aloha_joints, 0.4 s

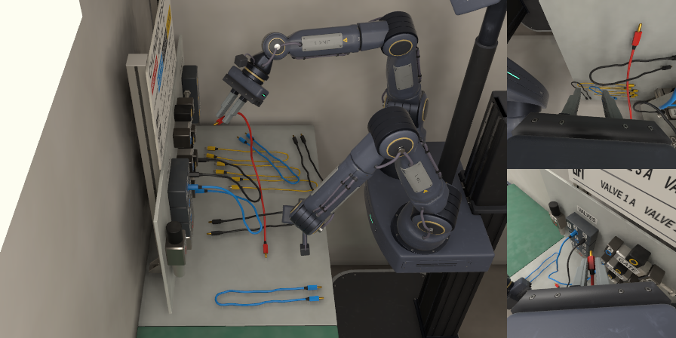R joints -63 39 -64 75 -135 -49 124, 602 7 416, 60 43 -68, 69 -71 16, 13. L joints -21 31 -34 117 50 55 38, 393 107 138, -2 -67 -74, 99 -9 5, 40. Torso joints 570. Base. Camera 554 1254 1466, -2 -71 -71, -100 2 0
[-0.364, 0.548, -0.599, 2.034, 0.867, 0.962, 0.658, 0.36, -1.106, 0.680, -1.110, 1.311, -2.357, -0.847, 2.159, 0.12, 0.570, 0.000, 0.000, 0.000]

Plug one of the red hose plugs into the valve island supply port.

[-0.361, 0.554, -0.597, 2.033, 0.871, 0.959, 0.652, 0.36, -1.187, 0.697, -1.218, 1.198, -2.452, -0.909, 2.383, 0.00, 0.570, 0.000, 0.000, 0.000]
